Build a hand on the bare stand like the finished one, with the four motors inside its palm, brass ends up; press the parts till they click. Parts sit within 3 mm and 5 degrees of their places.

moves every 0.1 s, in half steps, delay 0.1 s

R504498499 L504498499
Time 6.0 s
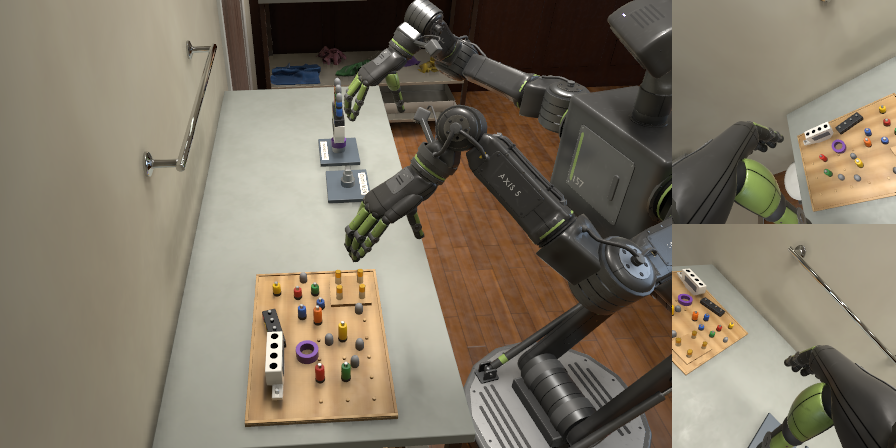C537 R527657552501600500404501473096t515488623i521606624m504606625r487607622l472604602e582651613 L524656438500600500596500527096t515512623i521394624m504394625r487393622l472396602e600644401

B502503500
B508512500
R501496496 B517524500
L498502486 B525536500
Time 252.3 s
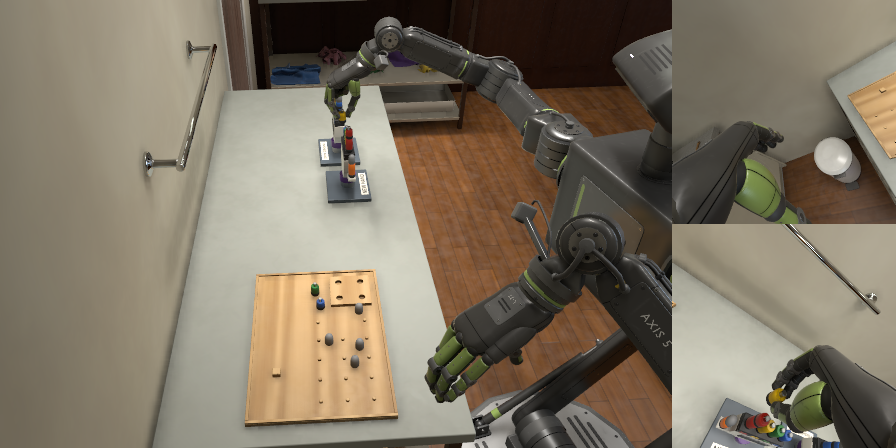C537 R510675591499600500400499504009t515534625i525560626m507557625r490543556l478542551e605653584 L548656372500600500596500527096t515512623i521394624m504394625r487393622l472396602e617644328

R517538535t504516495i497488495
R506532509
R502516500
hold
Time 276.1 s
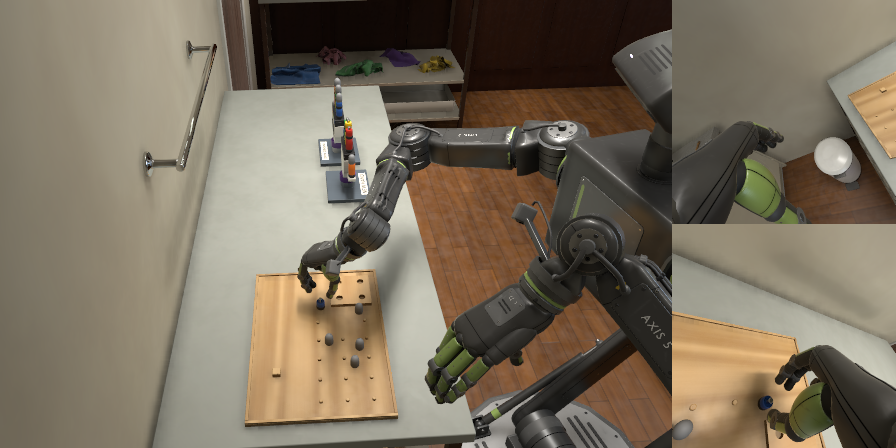C537 R495724479500600501415499552031t515524624i524570626m507570625r490540566l479539559e546670536 L548656371500600500596500527096t515512623i521394624m504394625r487393622l472396602e617644328

hold
hold
R501498504
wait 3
R502510501
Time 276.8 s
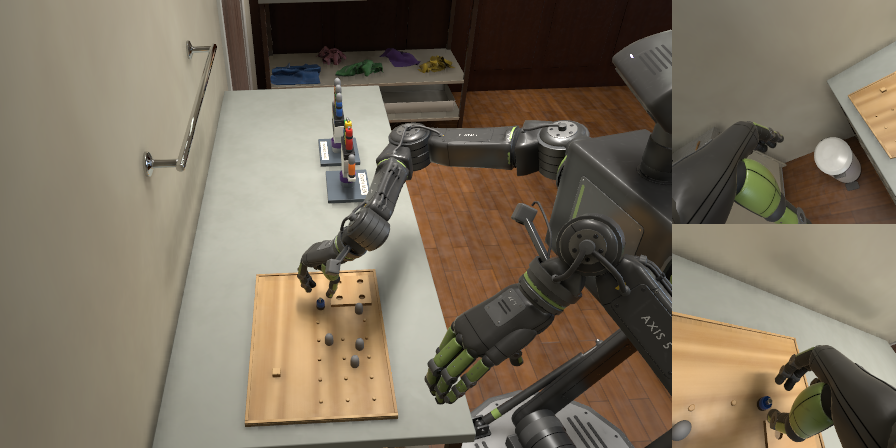C537 R495724479500600501415499552031t515524624i524570626m507570625r490540566l479539559e546670536 L548656371501600500596499527096t515512623i521394624m504394625r487393622l472396602e617644328

R502522501
R502530501500500498500
R500530500
R502526500500500500500
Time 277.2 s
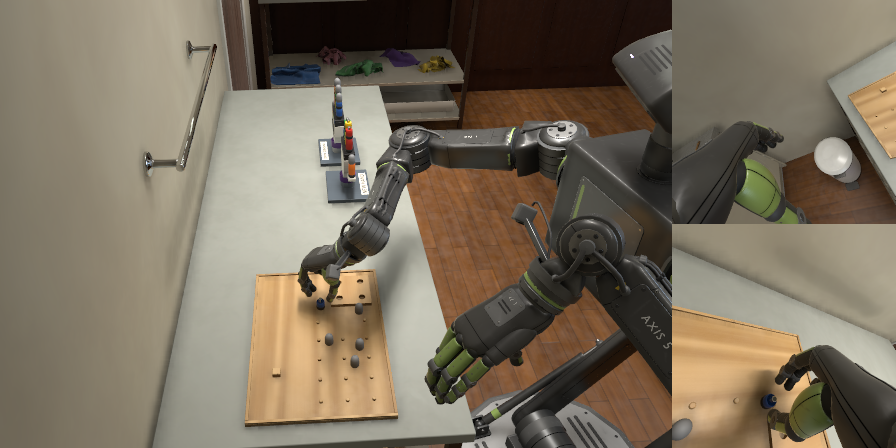C537 R495728479501600501415500552031t515524624i524570626m507570625r490540566l479539559e547672536 L548656371500600500596500527096t515512623i521394624m504394625r487393622l472396602e617644328

R502520501
R502512501
R500506502
hold
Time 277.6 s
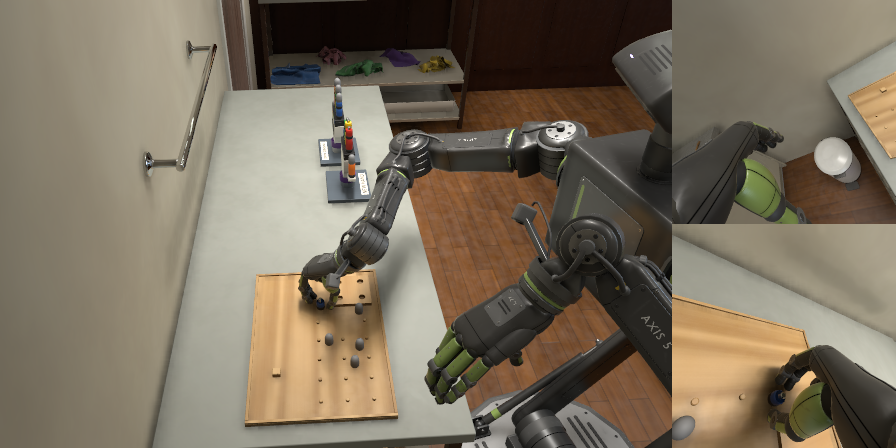C537 R495733479501600501415500552031t515524624i524570626m507570625r490540566l479539559e547674536 L548656371500600500596500527096t515512623i521394624m504394625r487393622l472396602e617644328

hold
Rt500506500i499494500m500495500
hold
Ri500494500m500495500
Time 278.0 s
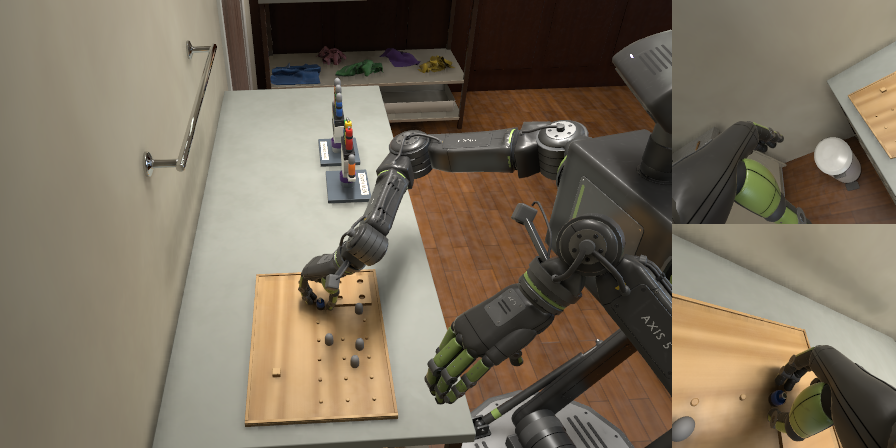C537 R495733479501600501415500552026t515526625i524567626m507568625r490540566l479539559e547674536 L548656371500600500596500527096t515512623i521394624m504394625r487393622l472396602e617644328

Rt500505500i500494500m500495500
Rt500504500i500494500m500495500
Rt500504500i500494500m500495500
Rt500500499i500498500m500495500
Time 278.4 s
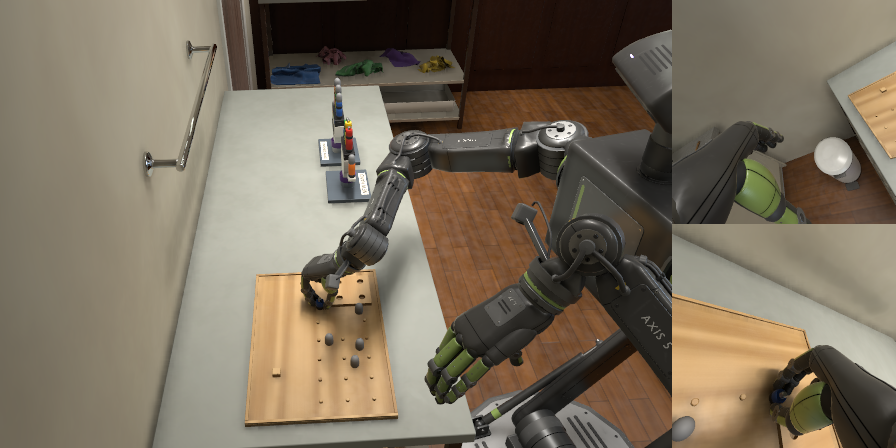C537 R495733479501600501415500552015t515531625i524561626m507562625r490540566l479539559e547674536 L548656371500600500596500527096t515512623i521394624m504394625r487393622l472396602e617644328

Rm500495500
Rm500495500
Rm500494500
Rt500505499i499496499m499498499
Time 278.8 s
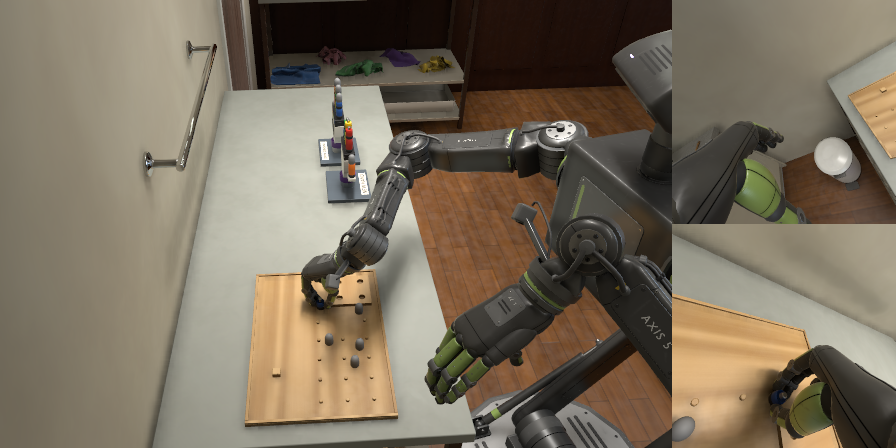C537 R495733479501600501415500552013t515530624i524560626m507557626r490540566l479539559e547674536 L548656371500600500596500527096t515512623i521394624m504394625r487393622l472396602e617644328

Rt501513497i499492497m499496497r500500497l500500498
Rt502520494i498490496m499494495
Rt502515496i499492498m500495497r500500497l501500497
Ri499492498m500494498r500500497
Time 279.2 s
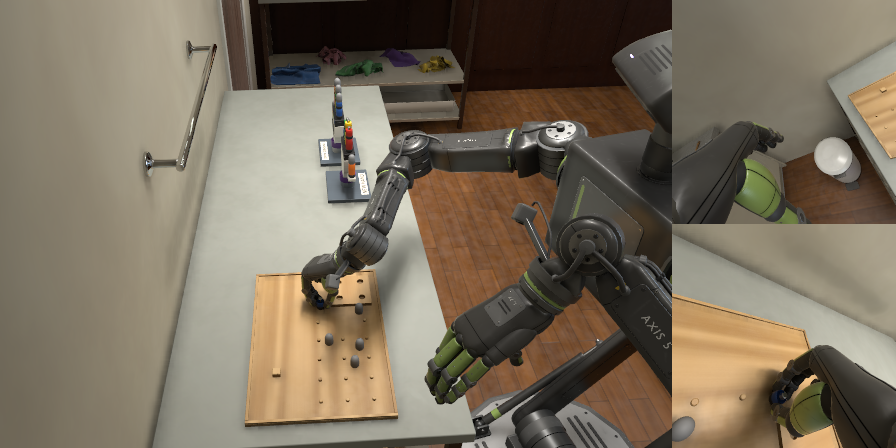C537 R495733479501600501415500552010t515532624i524558625m506555624r490540564l479539557e547674536 L548656371500600500596500527096t515512623i521394624m504394625r487393622l472396602e617644328

Rr500500497l501501498
Ri498491497r500500497l501501498
Rm499494497r500500497l500500498
Rl500500498
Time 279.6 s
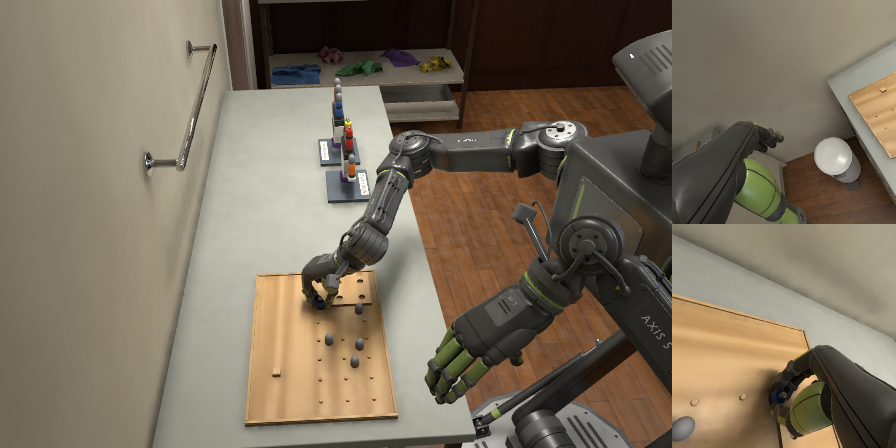C537 R495733479501600501415500552010t515532624i524558626m507555625r490540561l479540555e547674536 L548656371500600500596500527096t515512623i521394624m504394625r487393622l472396602e617644328

R502496501r500501497l500500498
R503484503
R502466508m500496498l500501498
R505450528500496500500r499501498
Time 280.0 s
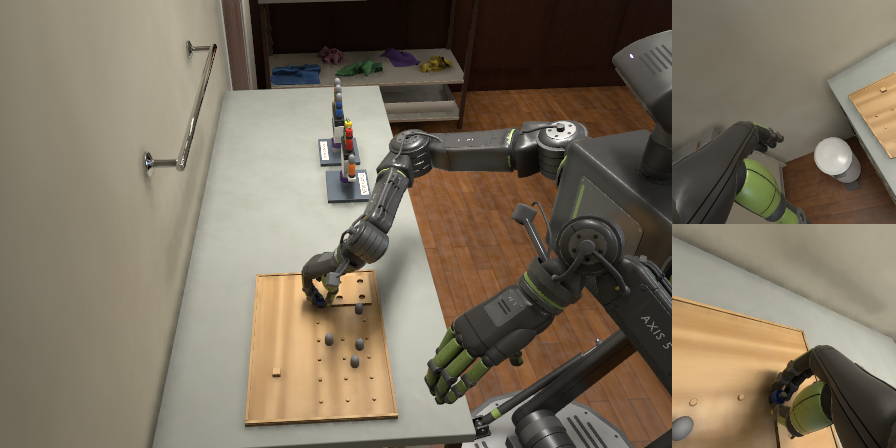C537 R495731480501600501415500552009t515532624i524558626m506555625r490541558l479540553e547674536 L548656371501600500596499527096t515512623i521394624m504394625r487393622l472396602e617644328

R509440549500492500500e517464551
R512434569500490500500e530458571
R513432581500488500500r500502499l500501499
R514434587500488500500
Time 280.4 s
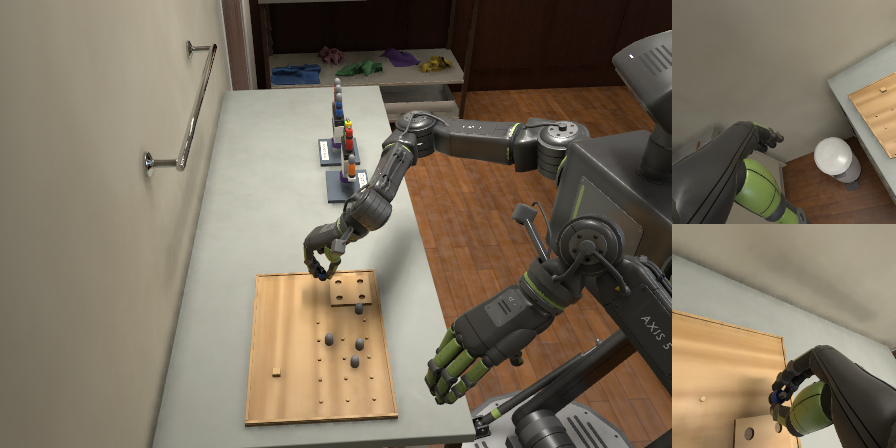C537 R496719491501600501412500547009t515532624i524558626m506555625r490542556l478541551e551667546 L548656371500600500596499527096t515512623i521394624m504394625r487393622l472396602e617644328

R515436589500488500500
R513438590500488500500
R513440592500488500500
R516442593500486500500
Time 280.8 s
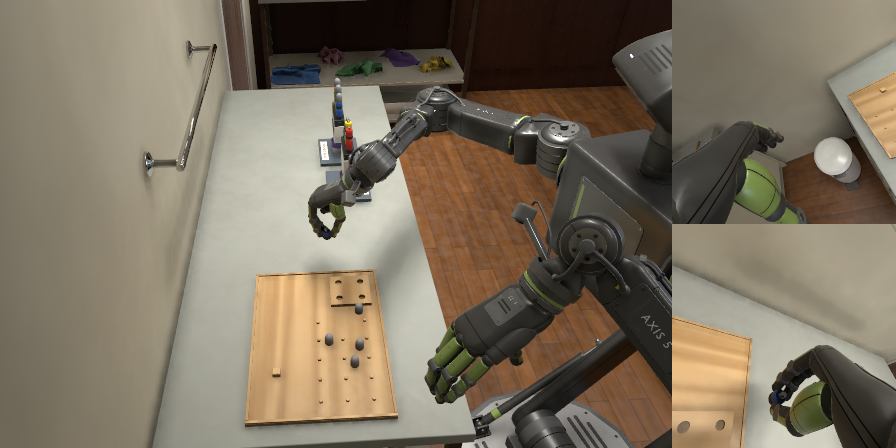C537 R499705510500600501408500539009t515532624i524558626m506555625r490543556l478542550e563661563 L548656371500600500596500527096t515512623i521394624m504394625r487393622l472396602e617644328

R516444593500486500500
R514446594500488500500
R514446595500488500500
R514448595500486500500
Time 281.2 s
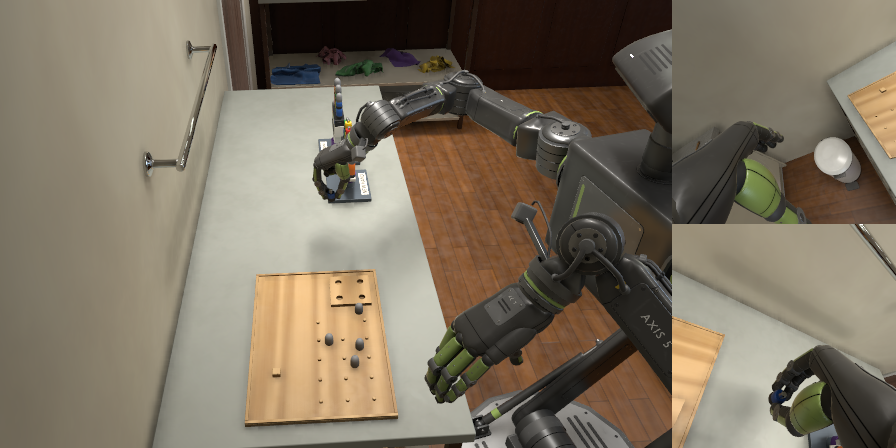C537 R501694531500600501404500529009t515532624i524558626m506555625r490543556l478542550e579656575 L548656371500600500596500527096t515512623i521394624m504394625r487393622l472396602e617644328

R515452597500486502500
R515452597500486502500t501516495i498489496m500495498
R517454597500486500500t501515495i498490496m500496498
R517456599500486500500t502517494i497489495m500495497
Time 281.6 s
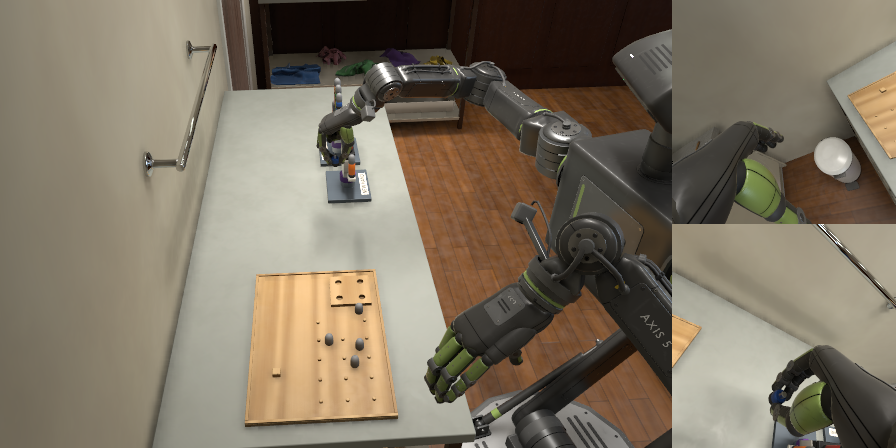C537 R504684552499600500402499519009t514532624i524558626m506555625r490543556l478542550e593654581 L548656371501600500596499527096t515512623i521394624m504394625r487393622l472396602e617644328

R515460599500486500500t503519493i497488495m500494497
R516462601500486500500t504520493m500493497
R516466601502486501500e518504506
R516472603502486501500i497487495e509506504
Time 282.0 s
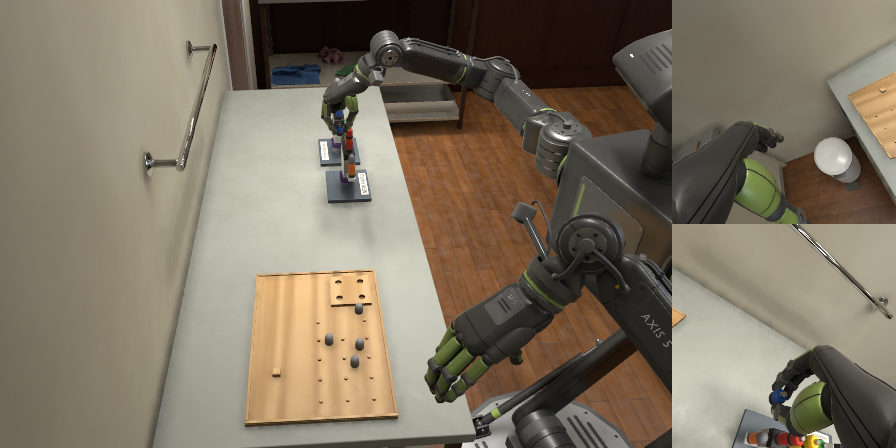C537 R507675577499600500400499508009t514533624i524558625m507555625r490543556l478542550e602653584 L548656371500600500596500527096t515512623i521394624m504394625r487393622l472396602e617644328

R516480603500484500500e500504500
R517494605500484500500
R516510601502486500500
R513534583502488500500
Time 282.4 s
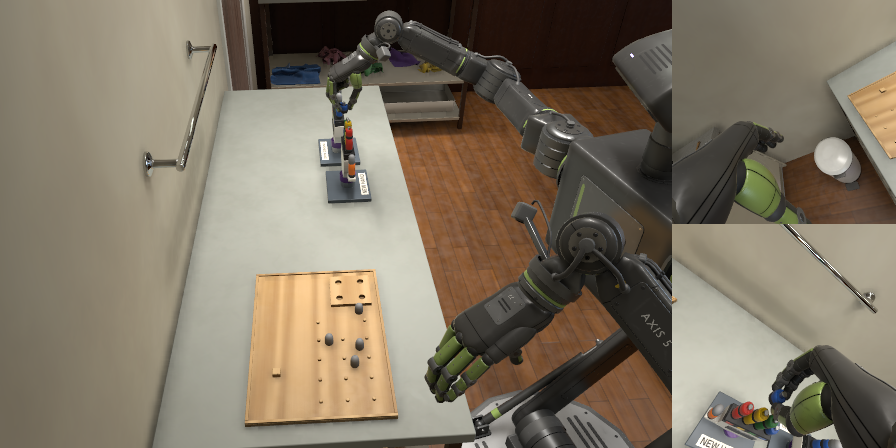C537 R509673597499600499400499498009t514533624i524558625m507555625r490543556l478542550e602653584 L548656372500600500596500527096t515512623i521394624m504394625r487393622l472396602e617644328

R510556562502490501500
R506560533
R503548512500498500500
R502524500t504517495i497488496m499494498
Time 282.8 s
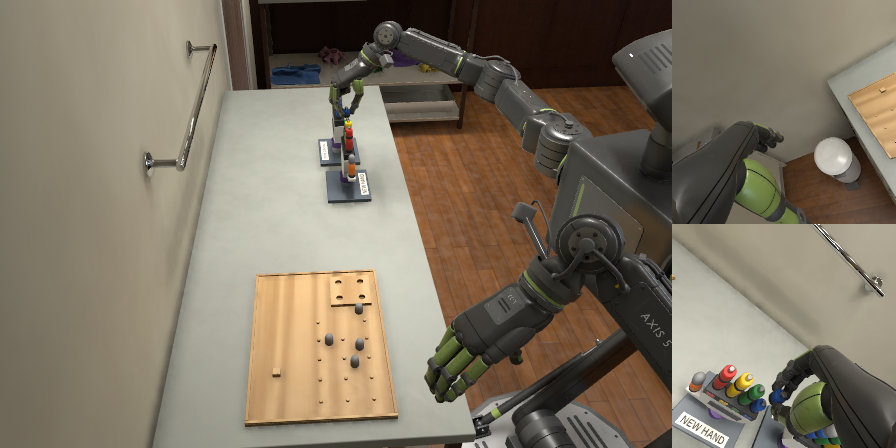C537 R511685608499600500400499492009t514533624i524558625m507555625r490543556l478542550e602653584 L548656372500600500596500527096t515512623i521394624m504394625r487393622l472396602e617644328

R502506500t504513496i497490496m499496498
hold
Rt503514496
hold
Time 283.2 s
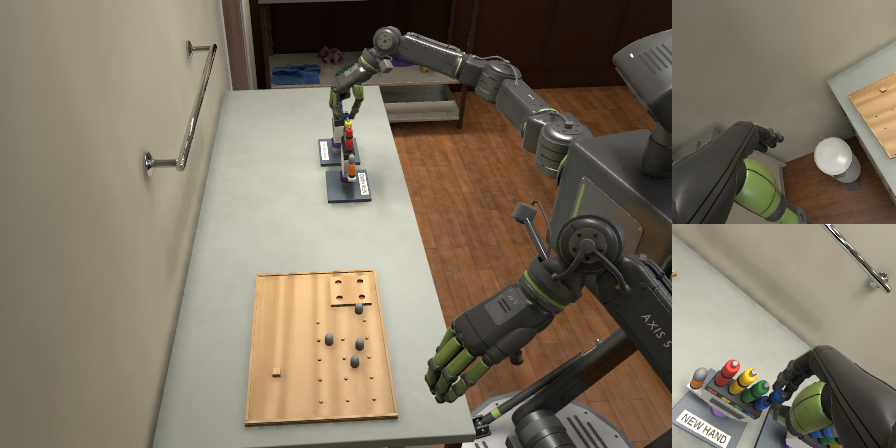C537 R511687608499600499400499492009t515533624i523559626m506555625r490543556l478542550e602653584 L548656371500600500596500527096t515512623i521394624m504394625r487393622l472396602e617644328

hold
R501496496
hold
R501496496
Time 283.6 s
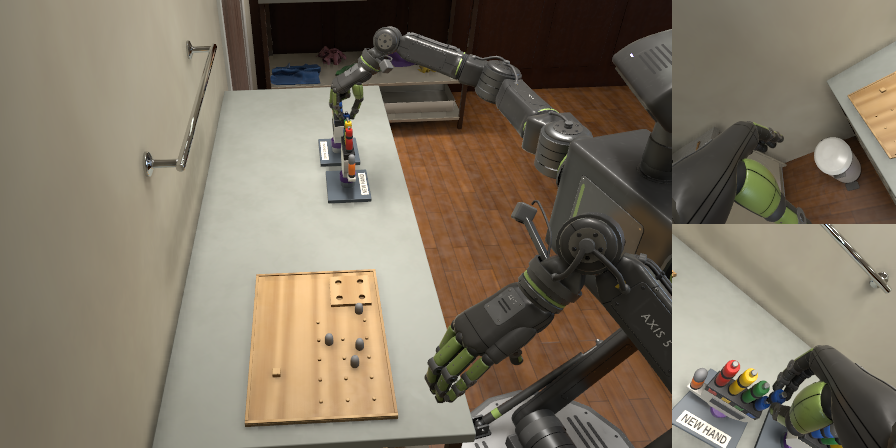C537 R511687608499600499400499492009t515532624i523559626m506555625r490543556l478542550e603653584 L548656372500600500596500527096t515512623i521394624m504394625r487393622l472396602e617644328

hold
hold
Rt501514495m500497499
R502500500
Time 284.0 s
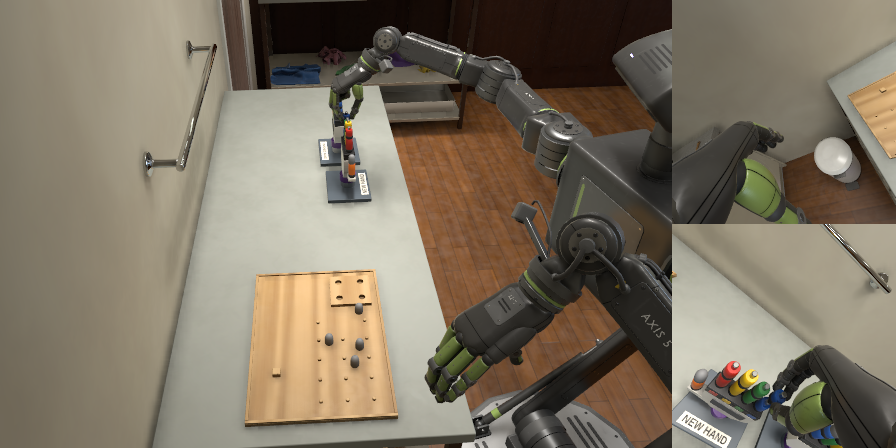C537 R511687608499600499400499492009t515532624i523559626m506555625r490543556l478542550e603653584 L548656371500600500596500527096t515512623i521394624m504394625r487393622l472396602e617644328

R504506499
R503510497
R501510498
R501508498
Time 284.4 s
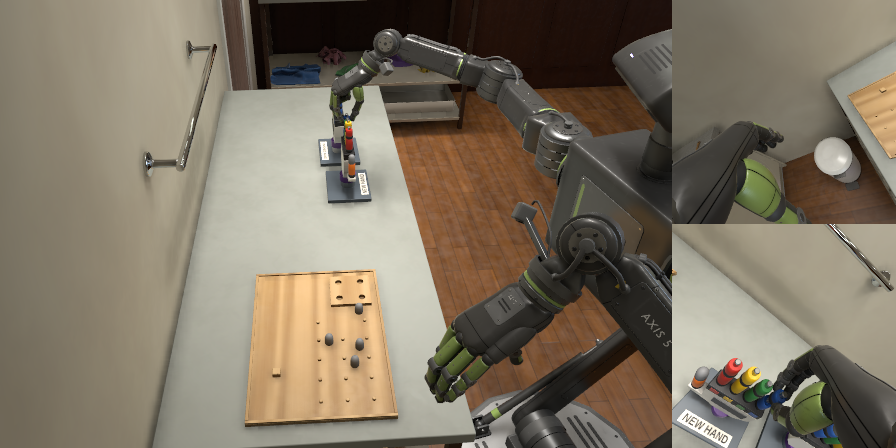C537 R511689608499600499400499492009t514532624i523558626m506555625r490543556l478542550e603653584 L548656372500600500596500527096t515512623i521394624m504394625r487393622l472396602e617644328

R501508498
R501508498
R501508498
R501504498
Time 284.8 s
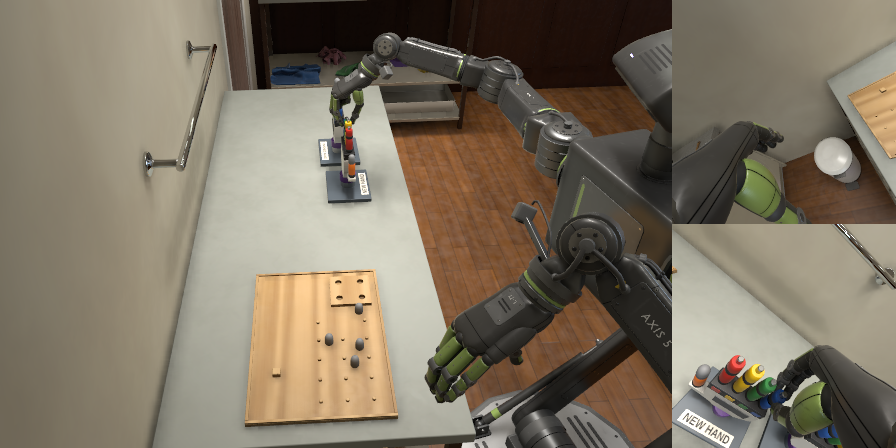C537 R511691608499600499400499492009t514533624i523558626m506555625r490543556l478542550e604654584 L548656371500600500596500527096t515512623i521394624m504394625r487393622l472396602e617644328

hold
R502500500
hold
Rt502515495i498489496m500496498
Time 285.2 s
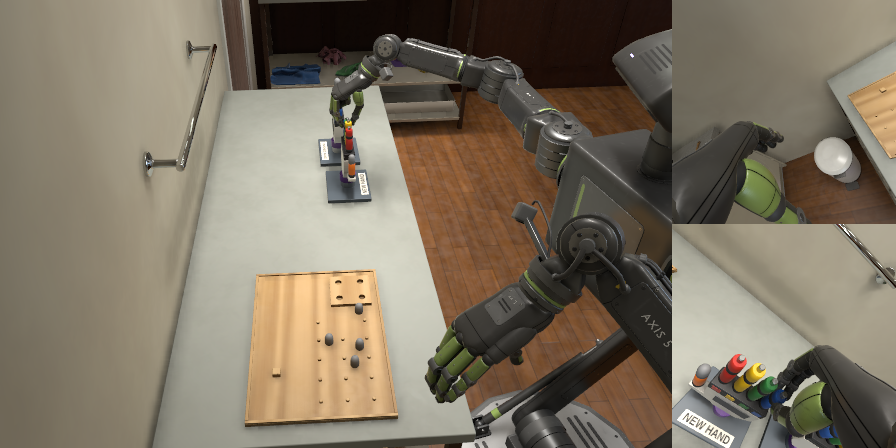C537 R511692608499600499400499492009t514533624i523558625m506555625r490543556l478542550e604654584 L548656371500600500596500527096t515512623i521394624m504394625r487393622l472396602e617644328

R502502500t503522492i498486494m500493496
R502508500t503525490i497484493m500491495
R502514501i497484494m499492496
R503520503
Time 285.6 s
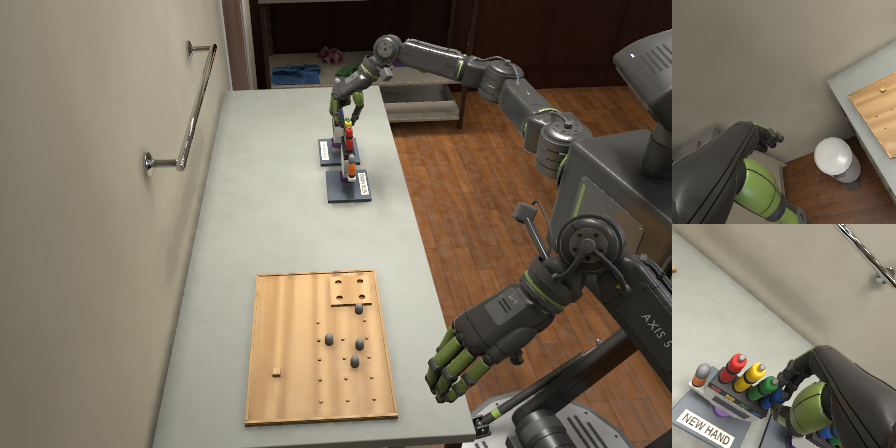C537 R511692608498600499400498492008t514533624i524558625m507555624r490543556l478542550e604654584 L548656371500600500596500527096t515512623i521394624m504394625r487393622l472396602e617644328

R503526503
R504530507
R504532507i497485495m500489495
hold
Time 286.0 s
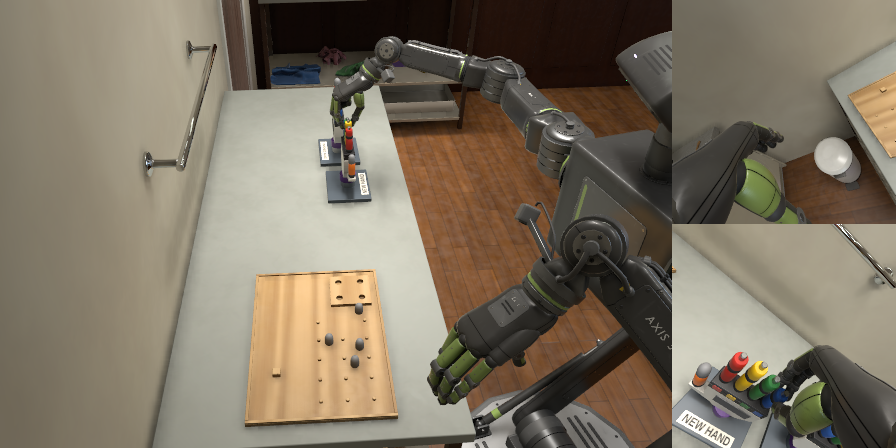C537 R511693608497600499400497492007t514534623i524559626m505555624r490543556l478542550e604654584 L549656371500600500596500527096t515512623i521394624m504394625r487393622l472396602e617644328

R501526506
R500510502
R500502500
R500496500
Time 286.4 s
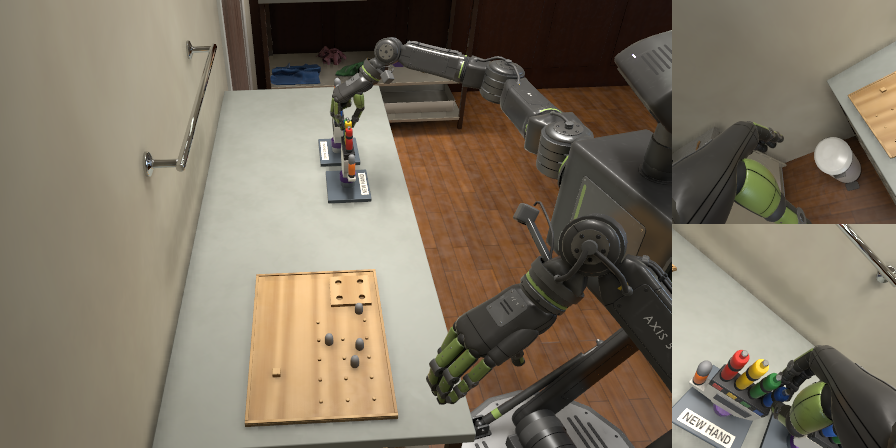C537 R511693608498600499400498492007t515535623i524559626m505554624r490543556l478542550e604654584 L548656371500600500596500527096t515512623i521394624m504394625r487393622l472396602e617644328

R500494498
R500494498
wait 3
R500494498
hold
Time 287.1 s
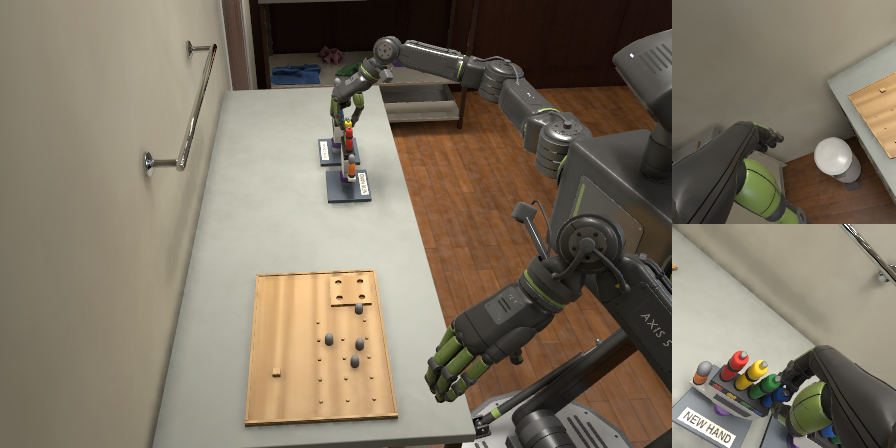C537 R511693608499600499400499492007t515534623i524559626m505554625r490543556l478542550e604653584 L548656372500600500596500527096t515512623i521394624m504394625r487393622l472396602e617644328

hold
Rt501512496i498492497m500495497
Rt500501500i500500501m500499500
Rt500498500i500502500m500502500
Rt500497500i500504500m500505500
Rt500491500i500513499m500514500r500499502l500499501
Rt500490500i499511498m500516500r500496504l501498505
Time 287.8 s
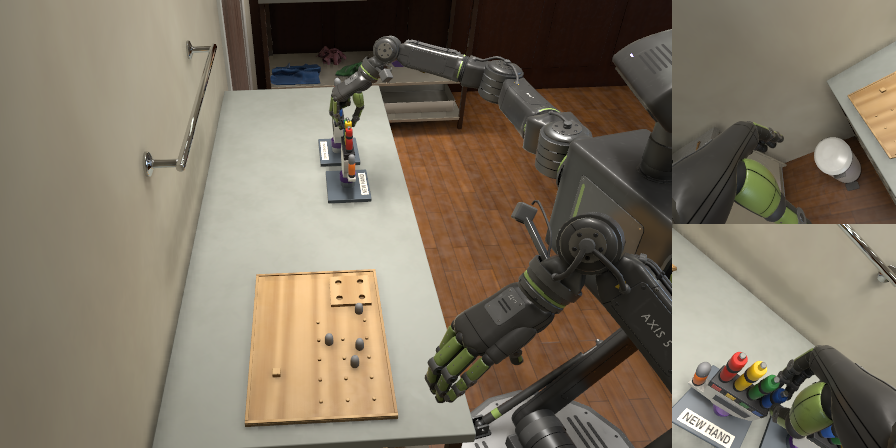C537 R511693608499600499400499492014t515530624i524562627m505557625r490543556l478542550e604653584 L548656371500600500596500527096t515512623i521394624m504394625r487393622l472396602e617644328

Rt500493501i499506499m501510501r500499505l500498504
Rt500500501i500500499r500499503l501498506
Ri500498500r500500506
Rm500499500l501499504
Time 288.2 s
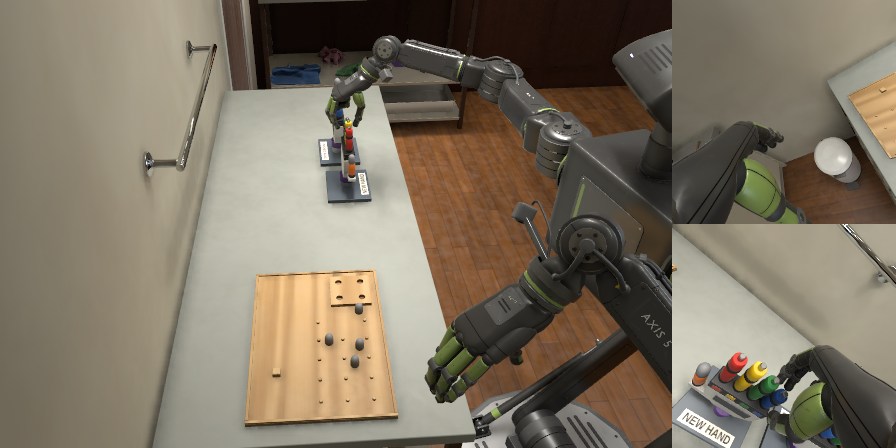C537 R511693608499600499400499492032t515523625i524570625m506570626r490541561l478539556e604653584 L548656371500600500596500527096t515512623i521394624m504394625r487393622l472396602e617644328

hold
Rr500500502
hold
R501490498
R501476498
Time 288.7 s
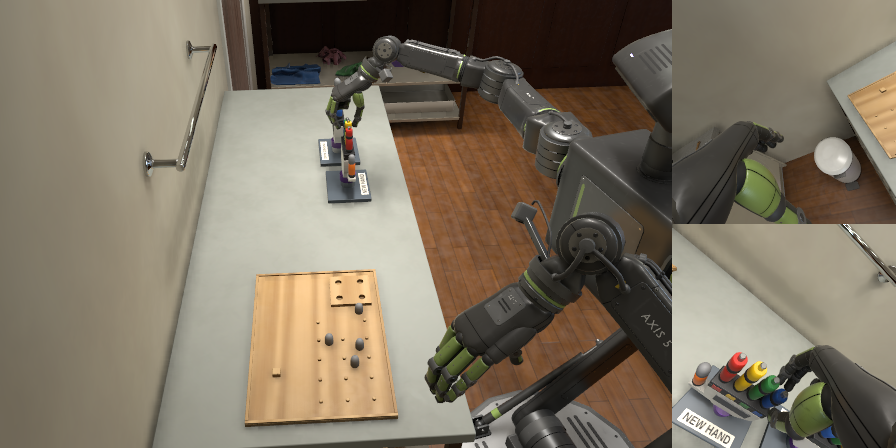C537 R511693608499600499400499492029t515525625i524569625m506569625r490540566l479539559e604653584 L548656371500600500596500527096t515512623i521394624m504394625r487393622l472396602e617644328

R501456489
R502438477
R503434454t500499500i500501500m500501500
R503442425
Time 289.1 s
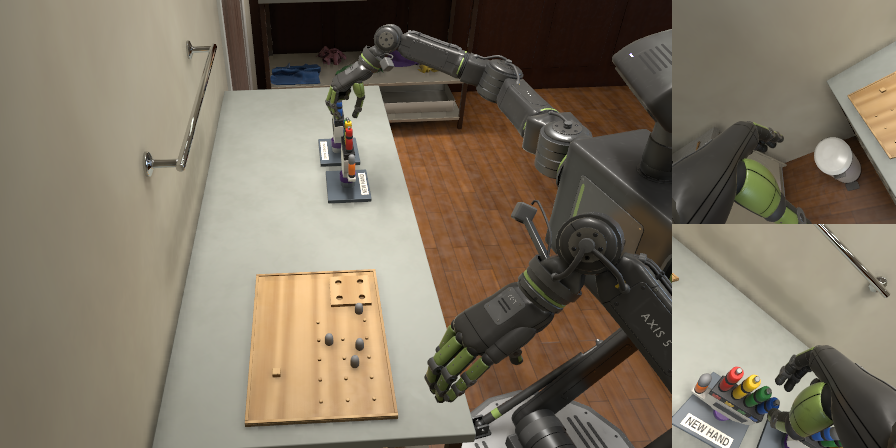C537 R511683605499600499400499492029t515525625i524569625m506569625r490540566l479539559e603653584 L548656372500600500596500527096t515512623i521394624m504394625r487393622l472396602e617644328

R504458404e516504504
R504476394e513506503
R503490392500500500500e509504502
R503500390
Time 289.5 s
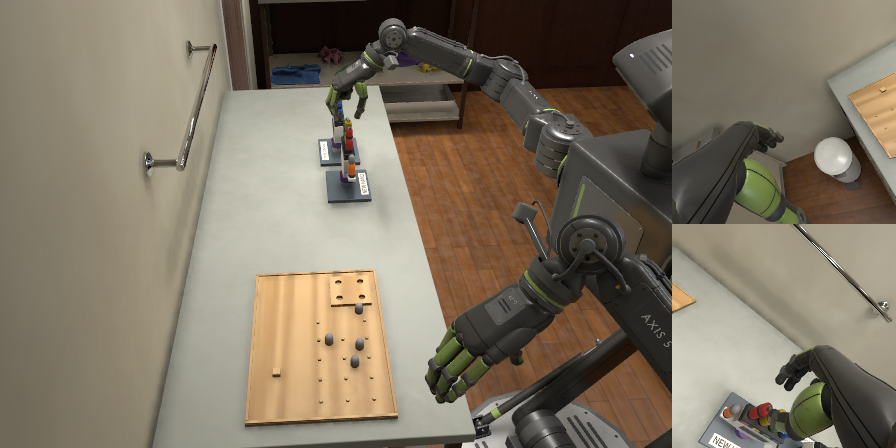C537 R512676584499600500400499492031t515524625i524570625m506570626r490540566l479539559e606653584 L548656371500600500596500527096t515512623i521394624m504394625r487393622l472396602e617644328

R503506390
R503510392500500498500
R503514392
R503518392
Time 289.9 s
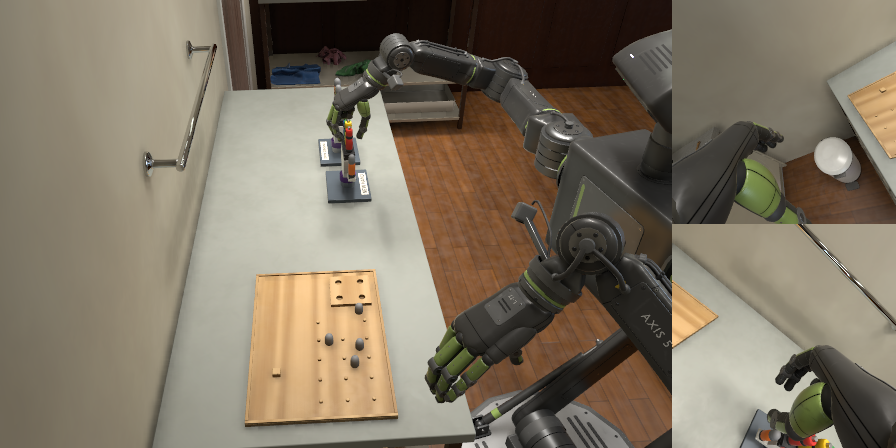C537 R512678561500600500400500492031t515524625i524570625m506570626r490540566l479539559e606653584 L548656371500600500596500527096t515512623i521394624m504394625r487393622l472396602e617644328

R503520392
R503522392
R504524394500500500500
R504526394
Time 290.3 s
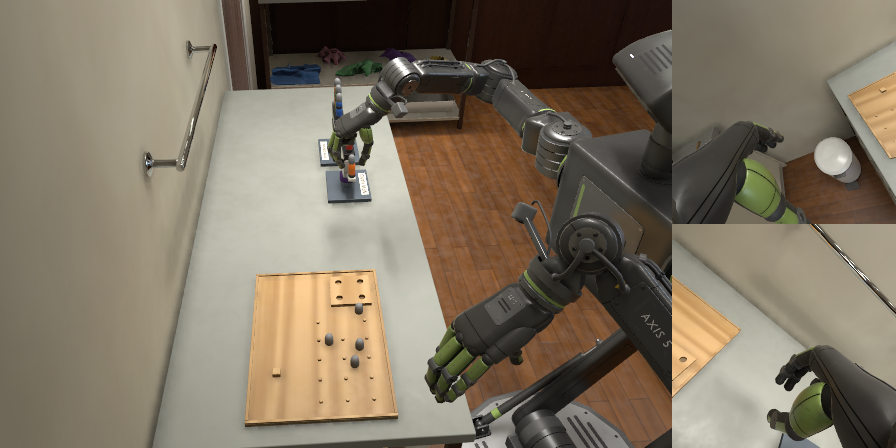C537 R513683538500600500400500492031t515524625i524570625m506570626r490540566l479539559e600653583 L548656371500600500596500527096t515512623i521394624m504394625r487393622l472396602e617644328

R502528394
R502530396
R505530398e426508469
R504532396e422506462
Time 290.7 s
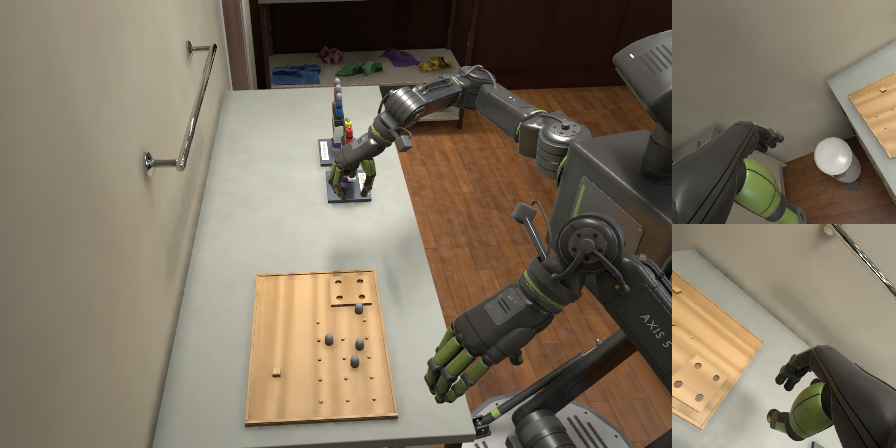C537 R513690516500600501400500492031t515524625i524570625m506570626r490540566l479539559e586655579 L548656371501600500596500527096t515512623i521394624m504394625r487393622l472396602e617644328

R504532396e417506451
R503534398
R503536400
R505538400500500498500
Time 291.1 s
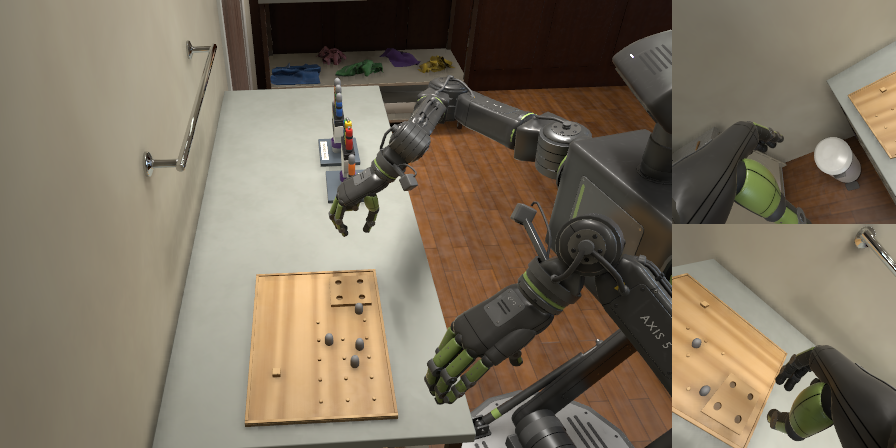C537 R514697494500600501400500492031t515524625i524570625m506570626r490540566l479539559e569656569 L548656371501600500596499527096t515512623i521394624m504394625r487393622l472396602e617644328

R505540400
R504542402
R502544402e441522416
R502546404e449522412
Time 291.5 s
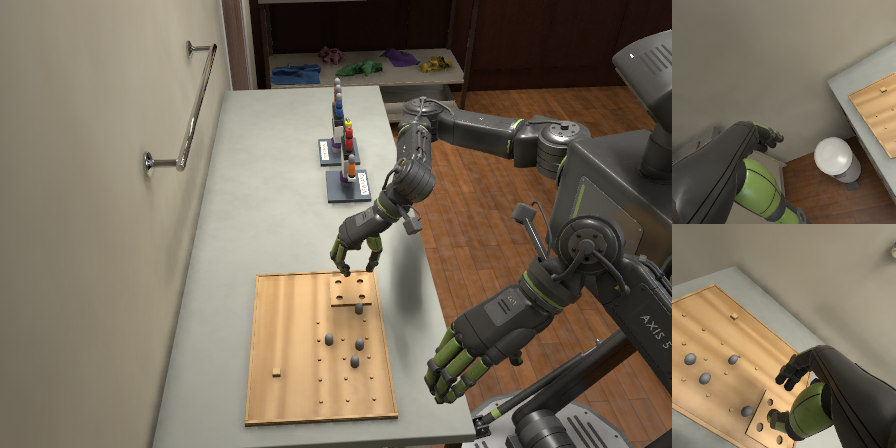C537 R515708470501600501400501492031t515524625i524570625m506570626r490540566l479539559e551663548 L548656371501600500596500527096t515512623i521394624m504394625r487393622l472396602e617644328

R503548408e458526416
R503554417
R503552437500500500500
R503546464
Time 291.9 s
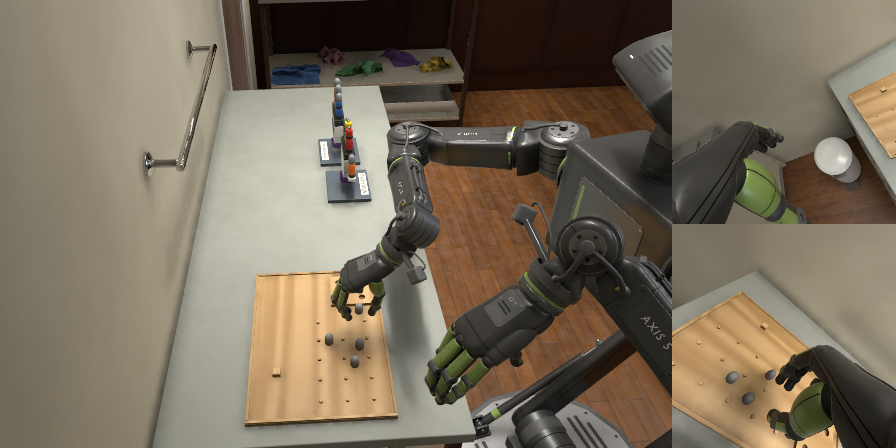C537 R515719452501600501400501492031t515524625i524570625m506570626r490540566l479539559e544669531 L548656371500600500596500527096t515512623i521394624m504394625r487393622l472396602e617644328

R503532487
R502514500
hold
hold
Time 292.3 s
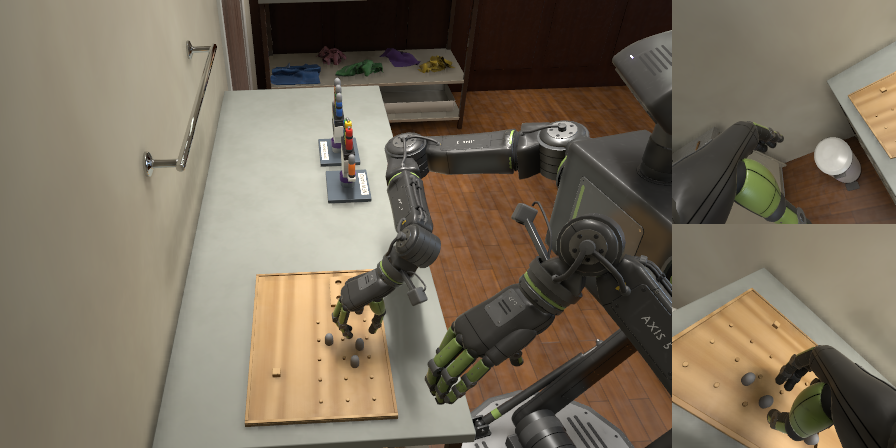C537 R515724450501600501400501492031t515524625i524570625m506570626r490540566l479539559e544672529 L548656371500600500596500527096t515512623i521394624m504394625r487393622l472396602e617644328

hold
hold
hold
R501498504
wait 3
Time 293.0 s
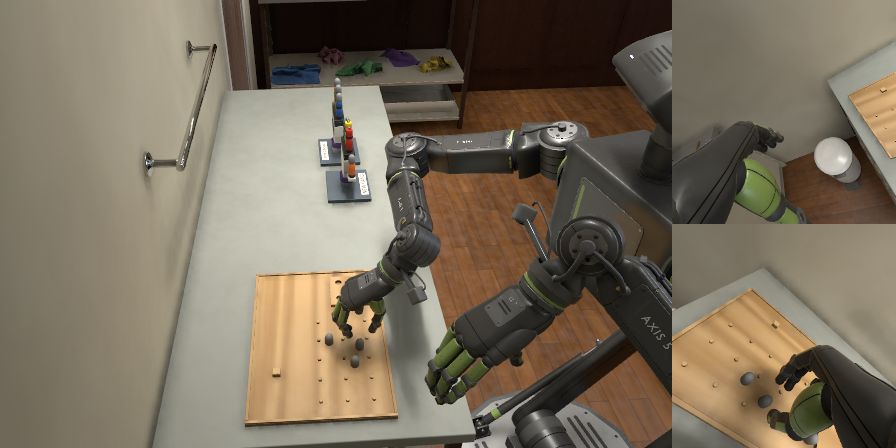C537 R515724450501600501400501492031t515524625i524570625m506570626r490540566l479539559e544672529 L548656371500600500596500527096t515512623i521394624m504394625r487393622l472396602e617644328

R500510502500500502500
R498522500
R498528500
R500528502
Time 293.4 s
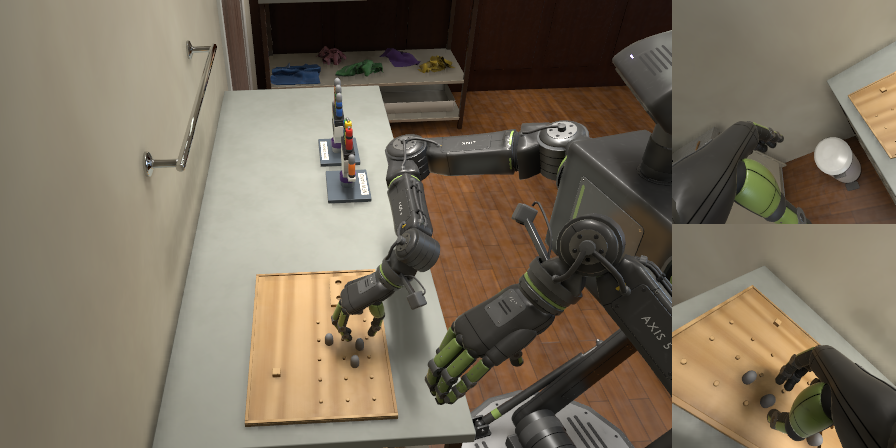C537 R515728450500600502400500492031t515524625i524570625m506570626r490540566l479539559e544674529 L548656371500600500596500527096t515512623i521394624m504394625r487393622l472396602e617644328

R502526501
R502520501
R502514501
R500506502
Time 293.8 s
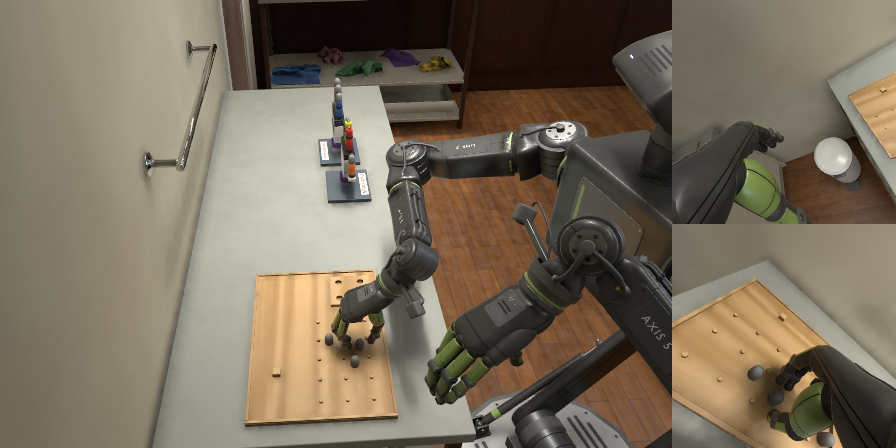C537 R515733451500600502400500492031t515524625i524570625m506570626r490540566l479539559e545676529 L548656371500600500596500527096t515512623i521394624m504394625r487393622l472396602e617644328

hold
hold
Rt500507500i500495500m500495500
hold
Ri500495500m500494500
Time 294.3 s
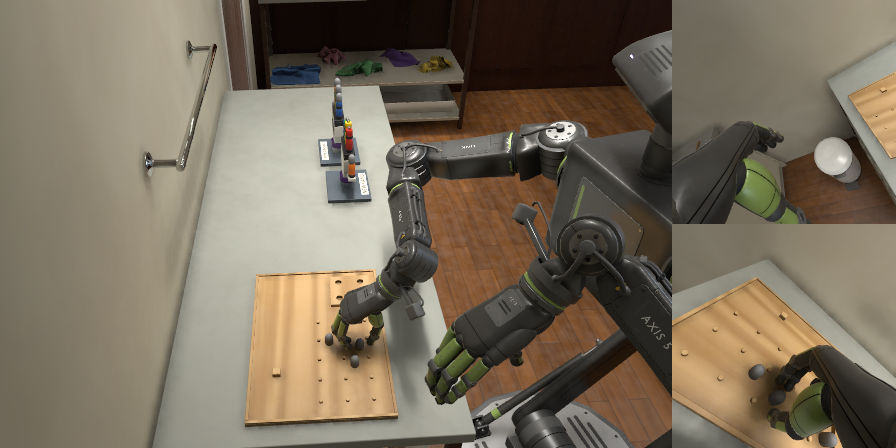C537 R515733451500600501400500492026t515527625i524568625m506568626r490540566l479539559e545677529 L548656371500600500596500527096t515512623i521394624m504394625r487393622l472396602e617644328

Rt500506500i500495500m500494500
Rt500506500i500495500m500494500
Rt500506500i500495500m500494500
Rm500494500
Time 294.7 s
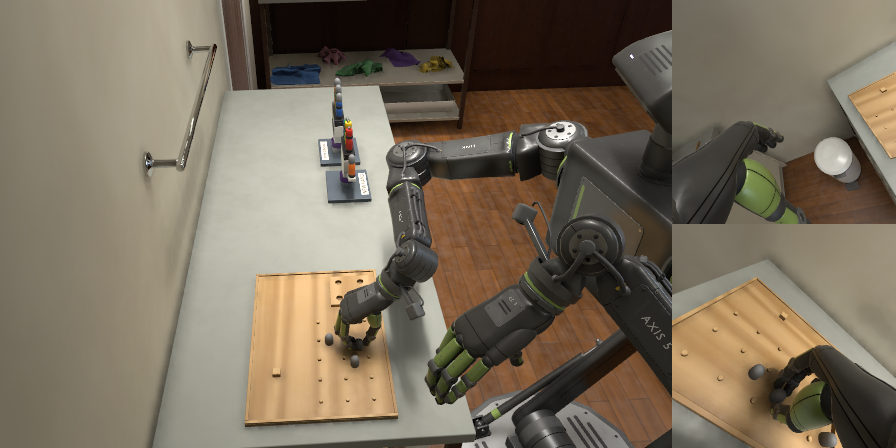C537 R515733451500600501400500492012t515534625i524562626m506560626r490540566l479539559e545677529 L548656371500600500596500527096t515512623i521394624m504394625r487393622l472396602e617644328

Rt500501499i500500499m500494499
Rt501507498i499497499m500498499
Rt502516495i499493498m500495497r500500498l500501498
Rt502519494i499492498m500495497r500500497l501500497
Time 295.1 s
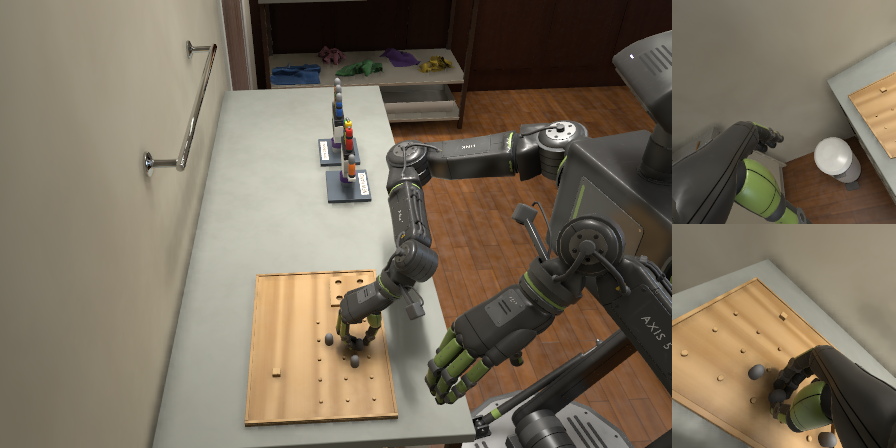C537 R515733451500600501400500492011t515534625i524562625m506558626r490540566l479539559e545677529 L548656371500600500596500527096t515512623i521394624m504394625r487393622l472396602e617644328

Ri499491497m499493496
Ri498490497r500500497l501501497
Rr500500497l501500498
Rt502517494l500500498
